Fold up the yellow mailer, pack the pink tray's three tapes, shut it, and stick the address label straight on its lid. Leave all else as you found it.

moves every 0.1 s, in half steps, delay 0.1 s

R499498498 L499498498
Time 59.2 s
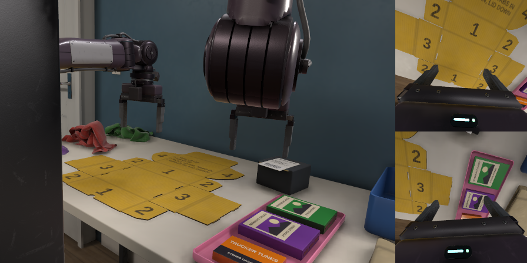C511 R539542421500600500593500463110e516494334 L462542470500600500593500463110e423493389

R498498501
R498494510504496498500
R495486525507492496500
R492474542512486492500
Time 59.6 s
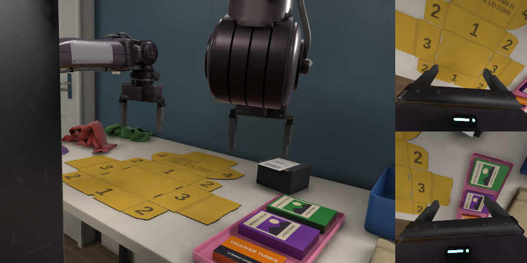C511 R538541423501600502594500465110e516494334 L462542470500600500593500463110e423493389

R486464558517482489500
R482456572521476488500
R474448582523470484500
R465442587526466480500
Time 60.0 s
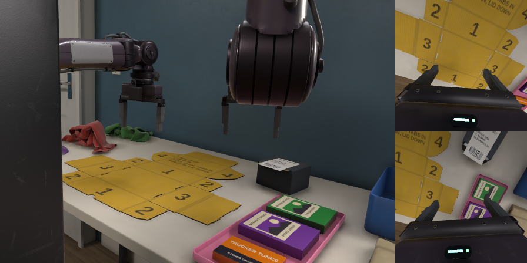C511 R535533437508598515598495480110e522494339 L462542470500600500593500463110e423493389

R457436588528462479500
R451434585528456479500
R443436578527454478500
R436442565527452473500
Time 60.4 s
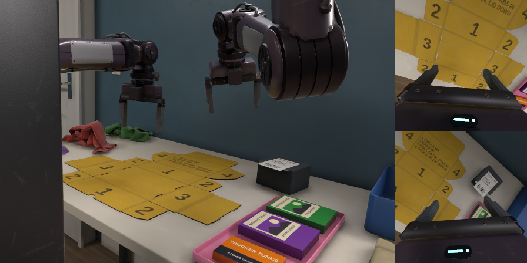C511 R523517459516590541597478512110e537491352 L462542470500600500593500463110e423493389

R436452552524448472500e570464555
R441466538519448471500
R450484525514448471500e565452550
R457502512510448471500e563448547
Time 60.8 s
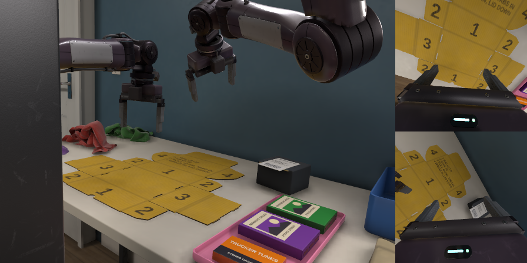C511 R511510468515579560578453542110e552482363 L462542470500600500593500463110e423493389

R461518502504448476500e559442547
R459536494497448481500e550438547
R461552484490450489500e541436547
R471562472482454495500e535434547
